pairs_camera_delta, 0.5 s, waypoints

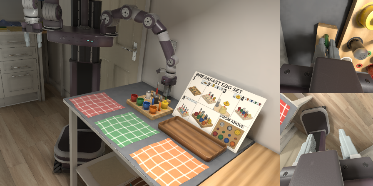R -607 -278 1300, -11 90 42, -99 -7 -10, 55. L 173 6 1477, -12 90 42, -75 19 -63, 11. Base. Camera 1474, 11 -90 -42

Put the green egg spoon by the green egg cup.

R: position x=+0 y=+0 z=+0 | L: position x=+2 y=-12 z=-5 rotation rx=+0.0 ry=-0.1 rz=+0.1 grip=-10 | base forward=+0 left=+0 turn_left=+0.0
